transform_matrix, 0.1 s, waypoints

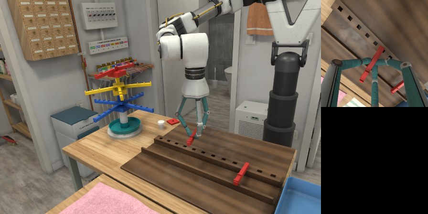R 570 -161 962, 0 -1 -100, -24 97 -1, 5, tips 0 -15 198, 4 4 197, -4 4 197. Base. Camera 1140 169 1339, -71 -59 -38, -61 79 -7
matrix: -0.970 -0.243 -0.004 0.570 -0.243 0.970 -0.009 -0.161 0.006 -0.008 -1.000 0.962; gripper: 0.005; thumb: 0.000 -0.015 0.198; index: 0.004 0.004 0.197; middle: -0.004 0.004 0.197
base: 0.000 0.000 0.000

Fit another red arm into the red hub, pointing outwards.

matrix: -0.734 -0.680 0.004 0.550 -0.679 0.733 -0.021 -0.270 0.011 -0.018 -1.000 1.038; gripper: 0.027; thumb: 0.000 0.011 0.188; index: -0.015 -0.018 0.185; middle: 0.016 -0.018 0.184
base: 0.000 0.001 0.000
